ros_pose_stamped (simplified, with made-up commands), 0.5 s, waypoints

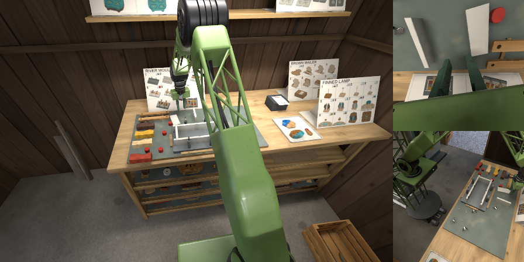R 920 142 925, 0 0 -100, -22 98 0, 32. Base. Camera 23 182 1534, 73 -11 -67, -15 -99 0
pose: {position: {x: 0.9196, y: 0.1419, z: 0.9254}, orientation: {x: 0.109, y: -0.994, z: 0.000, w: 0.000}}
gripper: {position: 0.0320}
base: {forward: 0.0000, left: 0.0000, turn_left: 0.000}

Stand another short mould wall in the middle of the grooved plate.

pose: {position: {x: 0.9024, y: 0.0799, z: 0.9518}, orientation: {x: 0.028, y: -1.000, z: 0.000, w: -0.001}}
